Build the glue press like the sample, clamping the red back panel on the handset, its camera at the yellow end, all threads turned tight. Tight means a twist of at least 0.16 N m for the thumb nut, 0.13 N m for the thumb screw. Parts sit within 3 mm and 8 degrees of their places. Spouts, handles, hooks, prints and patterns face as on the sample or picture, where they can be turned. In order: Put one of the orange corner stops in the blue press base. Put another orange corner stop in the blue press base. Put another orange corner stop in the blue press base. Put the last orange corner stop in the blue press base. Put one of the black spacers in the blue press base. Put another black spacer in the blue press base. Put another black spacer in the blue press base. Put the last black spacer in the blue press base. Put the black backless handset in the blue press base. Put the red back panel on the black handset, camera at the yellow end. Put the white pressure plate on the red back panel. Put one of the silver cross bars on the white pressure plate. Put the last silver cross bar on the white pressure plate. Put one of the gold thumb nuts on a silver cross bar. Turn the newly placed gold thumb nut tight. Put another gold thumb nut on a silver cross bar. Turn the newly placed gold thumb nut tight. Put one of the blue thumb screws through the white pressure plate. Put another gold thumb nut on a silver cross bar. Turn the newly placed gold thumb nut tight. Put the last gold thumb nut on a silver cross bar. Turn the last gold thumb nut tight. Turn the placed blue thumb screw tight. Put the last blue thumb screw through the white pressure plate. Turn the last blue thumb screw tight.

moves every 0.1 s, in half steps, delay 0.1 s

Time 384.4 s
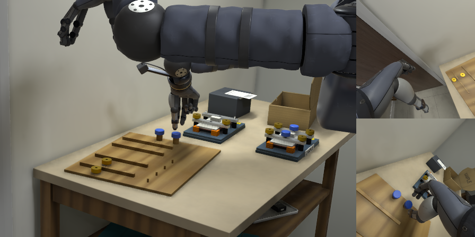C517 R508630661500600500524500597036t515521624i523572625m506572625r490540566l478539560e581568650 L461558566500600500595500470096t515512623i521394624m504394625r487393622l472396602e490538483

R497520499
R497522499
R500522500
R500520500
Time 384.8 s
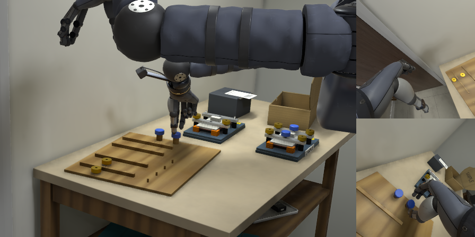C517 R508634661500600500524500597036t515521624i523572625m506572625r490540566l478539560e580570649 L461559566500600500595500470096t515512623i521394624m504394625r487393622l472396602e490538483

R500514500
R500508500
R500504500
hold
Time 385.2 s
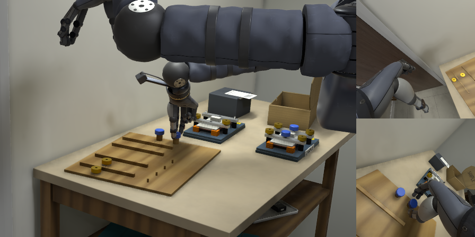C517 R508637661500600500524500597036t515521624i523572625m506572625r490540566l478539560e579571648 L461558566500600500595500470096t515512623i521394624m504394625r487393622l472396602e490538483

hold
Rt500504500i500496500m500496500
hold
Rt500504500i500495500m500496500
Rt500504500i500495500m500496500
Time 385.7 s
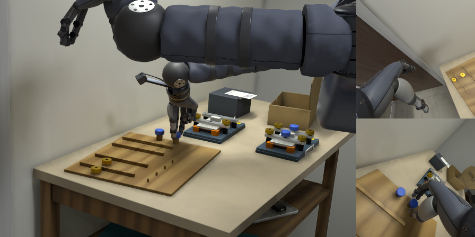C517 R508637661500600500524500597029t515525624i523568625m506569625r490540566l478539560e579571648 L461558566500600500595500470096t515512623i521394624m504394625r487393622l472396602e490538483

Ri500495500m500496500
Rt500504500i500495500m500496500
Rt500498500i501500500m500496500
Rt500501500i500499500m500499500
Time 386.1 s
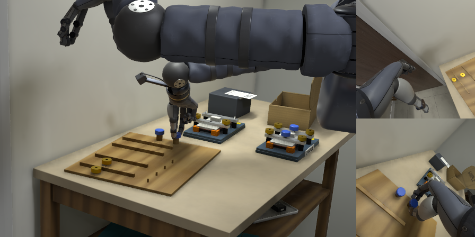C517 R508637661500600500524500597023t515526624i524564626m506565625r490540566l478539560e579571648 L461558566500600500595500470096t515512623i521394624m504394625r487393622l472396602e490538483

Rt501507498i500497499m500499499r500500499l501500499
Rt501512497i499495498m500498498r500500497l501500497
Rt501509498i499496499m500498499
Rm500497499r500500497l501500497
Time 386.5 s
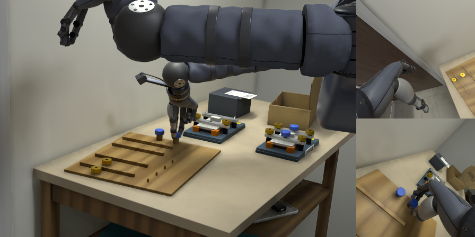C517 R508637661500600500524500597021t515528624i524563625m506565625r490540564l479539558e579571648 L461559566500600500595500470096t515512623i521394624m504394625r487393622l472396602e490538483

Rr500500497l501501497
Rm500496499
Ri500495499r500500497l500500498
R500494500r500501497l500500498
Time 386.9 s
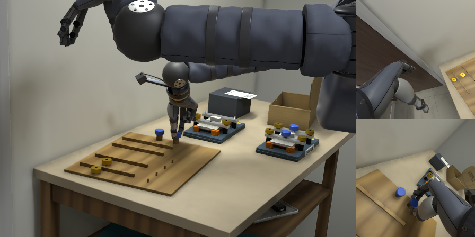C517 R508637661500600500524500597021t515528624i524563626m506565625r490540561l479540555e579571648 L461558566500600500595500470096t515512623i521394624m504394625r487393622l472396602e490538483

R503470501500498500500l500500498
R506442506500496500500t500508499r500501498l500501498
R521432529500488500500t501509498r500501498
R542438554500480500500l500501499
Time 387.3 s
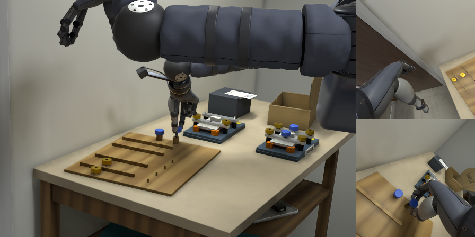C517 R508629663500600500521500598021t515527624i524563626m506564625r490541558l479540552e584566652 L460559566500600500595500470096t515512623i521394624m504394625r487393622l472396602e490538483

R557458573500476500500r500501499l500501499
R562476581498474501500t501509498i499495498m500495498l500501499e587448531
R565490584498474501500r499501499e587448524
R565494584500474500500t501510497r499501499e582452516
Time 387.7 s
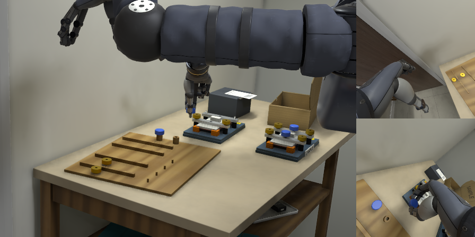C517 R521621679500600500503500600021t515528624i524563625m507564625r490542557l478541551e602555659 L461558567500600500595500470096t515512623i521394624m504394625r487393622l472396602e490539483

R564500583500474500500t501511497e575458508
R564504583500476500500e567458504
R562510581501478502500
R555518574501478502500
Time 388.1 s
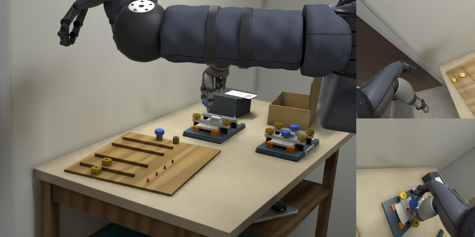C517 R535622697500600500484500599021t515528624i524563625m507564625r490542556l478542551e616547660 L461558566500600500595500470096t515512623i521394624m504394625r487393622l472396602e490539483

R538522551500484500500
R521524529500490500500
R512520514502494499500
R508514509503496501500
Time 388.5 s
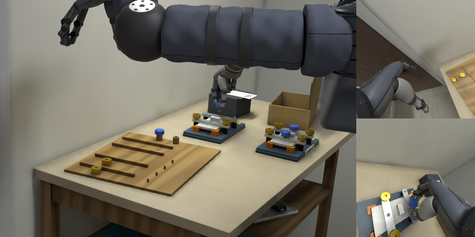C517 R542627707500600499473500596021t515528624i524563625m507564625r490542556l478542551e619545659 L461558566500600500595500470096t515512623i521394624m504394625r487393622l472396602e490538483

hold
hold
hold
hold
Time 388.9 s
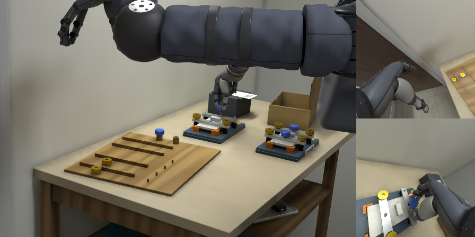C517 R543628708499600501472499596021t515528624i524563625m507564625r490542556l478542551e620545659 L461559566500600500595500470096t515512623i521394624m504394625r487393622l472396602e490538483

hold
hold
Rt502511497r500501500
R499500498
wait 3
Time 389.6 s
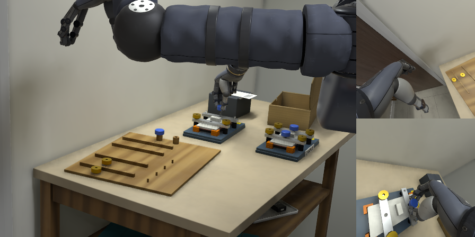C517 R543628708499600501472499596020t516528624i524563625m507564625r490543556l478542551e620545659 L461558566500600500595500470096t515512623i521394624m504394625r487393622l472396602e490538483

R499500498
R496500498501500497500
R496502498
R497502499
R500504500502500499500
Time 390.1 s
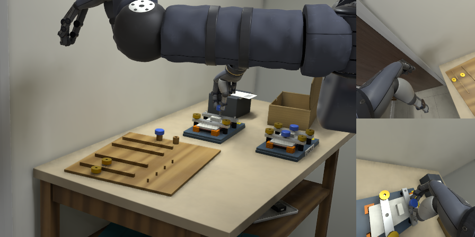C517 R542628707501600501472499596020t516528624i524563625m507564625r490543556l478542551e619546659 L461558566500600500595500470096t515512623i521394624m504394625r487393622l472396602e490538483

R502508499
R502510499
R500508500
R500508500
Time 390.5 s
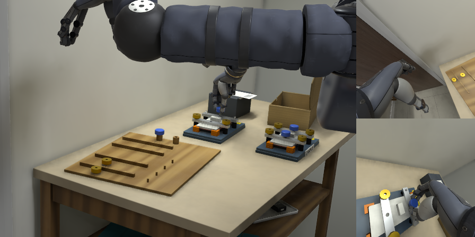C517 R542630707501600502472499596020t516528624i524563625m507564625r490543556l478542551e618547659 L461558566500600500595500470096t515512623i521394624m504394625r487393622l472396602e490538483

hold
hold
hold
R500500500
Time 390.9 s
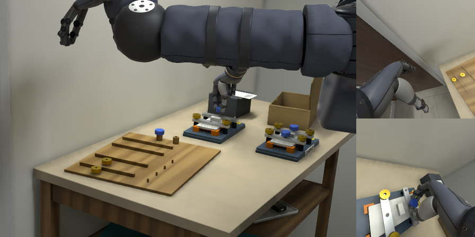C517 R542630707501600502472499596020t516528624i524563625m507564625r490543556l478542551e618547659 L461558566500600500595500470096t515512623i521394624m504394625r487393622l472396602e490538483

R500496500
R500492500
R500490500
R499492498
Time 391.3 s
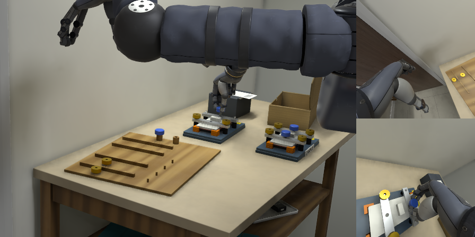C517 R542629707501600501472499596020t516528624i524563625m507564625r490543556l478542551e619546659 L460559567500600500595500470096t515512623i521394624m504394625r487393622l472396602e490539483

hold
hold
hold
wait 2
R503500501
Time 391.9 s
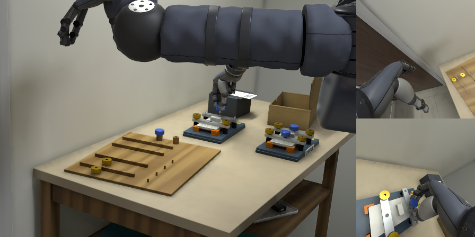C517 R542628707501600501472499596020t516528624i524563625m507564625r490543556l478542551e619546659 L461558566500600500595500470096t515512623i521394624m504394625r487393622l472396602e490538483

R503500501506500501500
R503502501507500503500
hold
R500504500
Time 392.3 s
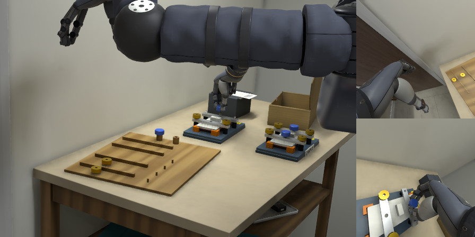C517 R542629708500600504472496596020t516528624i524563625m507564625r490543556l478542551e619546659 L461558566500600500595500470096t515512623i521394624m504394625r487393622l472396602e490538483

R500508500
R500510500
R500508500
R500506500
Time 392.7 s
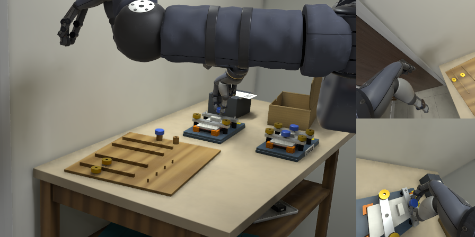C517 R542630708500600504472496596020t516528624i524563625m507564625r490543556l478542551e619547659 L461559566500600500595500470096t515512623i521394624m504394625r487393622l472396602e490538483

hold
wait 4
Rt501510498m499494498
hold
hold
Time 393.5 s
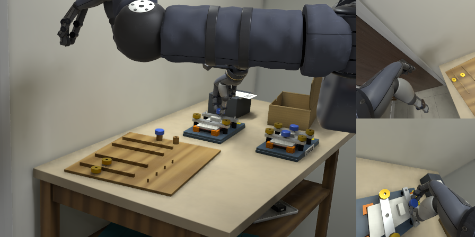C517 R542631708500600504472496596020t516528624i524563625m506564625r490543556l478542551e618547659 L461558566500600500595500470096t515512623i521394624m504394625r487393622l472396602e490538483

hold
R501502502
hold
hold
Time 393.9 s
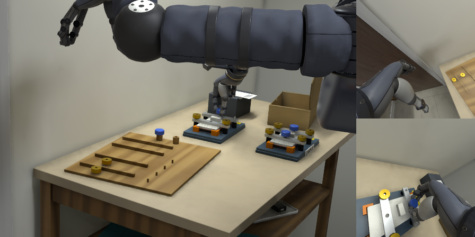C517 R542631708500600504472496596020t516528624i524562625m506564625r490543556l478542551e618547659 L461558566500600500595500470096t515512623i521394624m504394625r487393622l472396602e490538483

hold
hold
R500502500502516499500
R500502500502532499500
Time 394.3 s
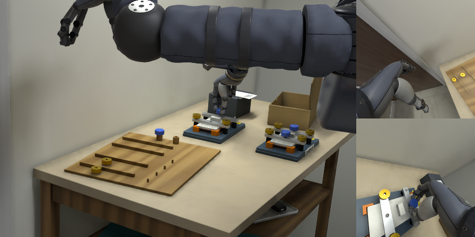C517 R542631708500600505476496597020t516528624i524562625m506564625r490543556l478542551e618548659 L461558566500600500595500470096t515512623i521394624m504394625r487393622l472396602e490538483

R500502500500538500500
R500502500500538500500
R500502500500538500500
R500502500500540500500
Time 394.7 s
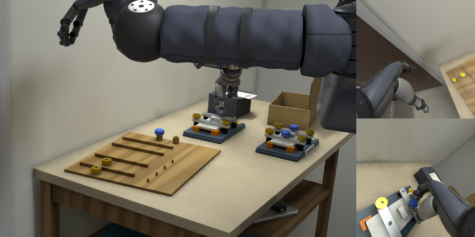C517 R542631708501600504505496600020t516528624i524562625m506564625r490543556l478542551e612552659 L461558566500600500595500470096t515512623i521394624m504394625r487393622l472396602e490538483

R500502500500538500500t500511498m500495498
R500502500500538500500
R500502500500538500500
R500502500500538500500e460512497
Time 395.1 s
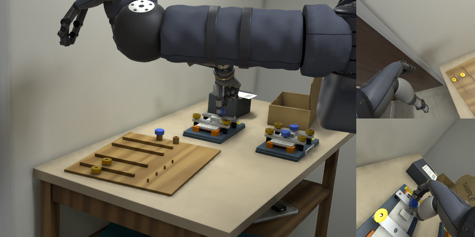C517 R542631708502600504533496594020t515528624i524562625m506564625r490543556l478542551e606556658 L461558566500600500595500470096t515512623i521394624m504394625r487393622l472396602e490538483

R501502502500538500500
R499502503500536500500
R500502500500522500500
hold
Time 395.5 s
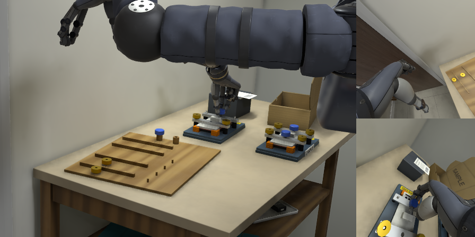C517 R543631708503600503554496584020t515528624i524562625m506564625r490543556l478542551e599558657 L460559566500600500595500470096t515512623i521394624m504394625r487393622l472396602e490538483

hold
R498496501
R498494501
R498494501
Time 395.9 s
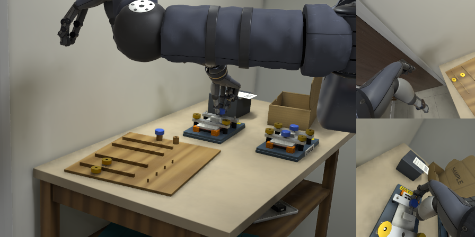C517 R542631708503600503555496584020t515528624i524562625m506564625r490543556l478542551e599558657 L461559566500600500595500470096t515512623i521394624m504394625r487393622l472396602e490538483

hold
hold
hold
R501502502
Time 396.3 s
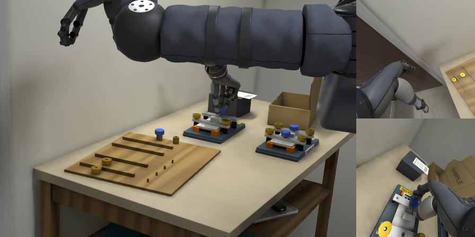C517 R542630708503600503554496584020t515528624i524562625m506564625r490543556l478542551e599558658 L461558566500600500595500470096t515512623i521394624m504394625r487393622l472396602e490538483

R500506500
hold
hold
hold
Rt501506499i499498500m500497499
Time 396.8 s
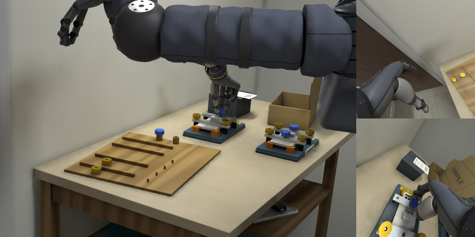C517 R542631708503600503554496584021t515528625i524562625m506564625r490543556l478542551e599558657 L461558566500600500595500470096t515512623i521394624m504394625r487393622l472396602e490538483

Rt499500500i500499500m500499500
Rt500498500i500501500m500502500
Rt500497500i500503500m500503500
Rt500497500i500504500m500504500
Rt500495500i500508500m500506500r500499502l500499501
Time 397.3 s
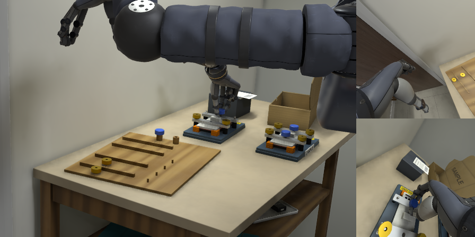C517 R542631708503600503554496584027t514524625i524565625m506567625r490543556l478542551e599558657 L461559566500600500595500470096t515512623i521394624m504394625r487393622l472396602e490538483

R502500499m500505500r500500504l501497503
Rr500499504l501498505
Rt501499500
Rt501500500r500497504l500500502
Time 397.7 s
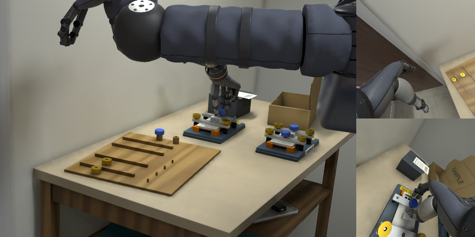C517 R543631708503600503554496584036t515521625i524572625m506572625r490542560l479539555e599558657 L461558566500600500595500470096t515512623i521394624m504394625r487393622l472396602e490538483

Rr500498504l500501503
hold
R499484498r500500502l500500503
R494456494500498500500r500500502
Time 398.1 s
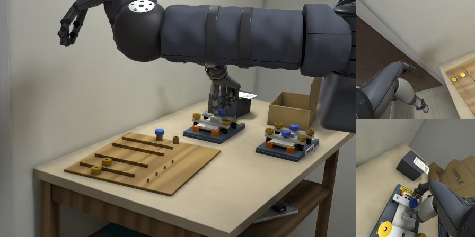C517 R542630708503600503554496584036t515521625i524572625m506572625r490540565l478540558e600558658 L461559566500600500595500470096t515512623i521394624m504394625r487393622l472396602e490538483

R480444477500490500500
R459452448499480498500l501500501
R443468427499474498500
R434484421500472500500
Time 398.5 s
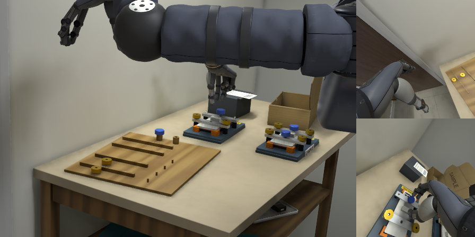C517 R534620698503600503543496590036t515521625i524572625m506572625r490540566l479539560e600556658 L461558566500600500595500470096t515512623i521394624m504394625r487393622l472396602e490538483

R433494420498470501500
R432498418498470501500
R434500417498472501500e461510492
R434500417498472501500
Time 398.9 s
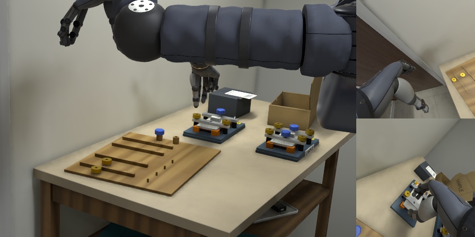C517 R520619680502600503522497597036t515521625i524572625m506572625r490540566l479539560e593558657 L461558567500600500595500470096t515512623i521394624m504394625r487393622l472396602e490538483

R434500417498470501500
R433502420498470501500
R433500420498472501500
R435500418499472498500
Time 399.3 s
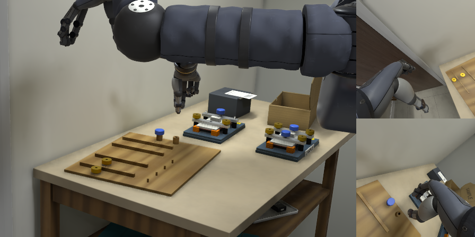C517 R505619663501600502501498600036t515521625i524572625m506572625r490540566l479539560e583562653 L461558566500600500595500470096t515512623i521394624m504394625r487393622l472396602e490538483

R435500418500472500500e447510477
R432500418498472501500e446506476
R432500418498470501500
R433500420498470501500
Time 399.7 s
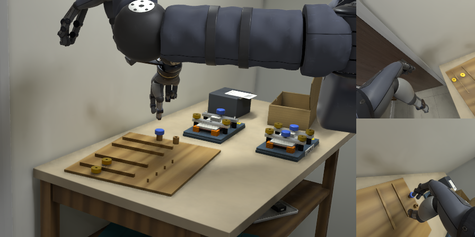C517 R490619645500600502479498598036t515521625i524572625m506572625r490540566l479539560e571565647 L461558566500600500595500470096t515512623i521394624m504394625r487393622l472396602e491538483

R435500418498472501500
R435502418500472500500
R435508418500470500500e445504460
R436518420497470499500e448504457
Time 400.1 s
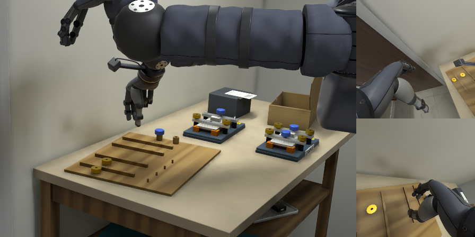C517 R476620627500600501458499591036t515521625i524572625m506572625r490540566l479539560e559567639 L461558566500600500595500470096t515512623i521394624m504394625r487393622l472396602e490538483

R440530427497472499500e454510456
R450548437498474501500e464518456
R464552456498478501500
R483546478498486501500
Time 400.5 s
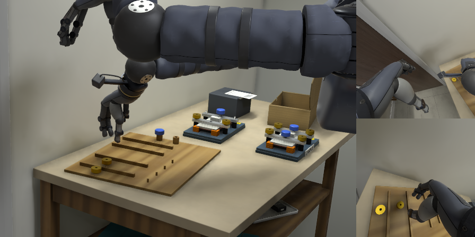C517 R465629613501600500441501581036t515521625i524572625m506572625r490540566l479539560e551570630 L460558566500600500595500470096t515512623i521394624m504394625r487393622l472396602e491538483

R495534492501492502500
R499524498501494502500
R499514498
hold
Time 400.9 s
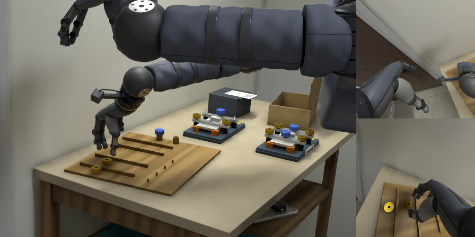C517 R464635612500600500437500578036t515521625i524572625m506572625r490540566l479539560e551572628 L461558566500600500595500470096t515512623i521394624m504394625r487393622l472396602e490538483

hold
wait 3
R500506500
R498514501500498500500
R497520499
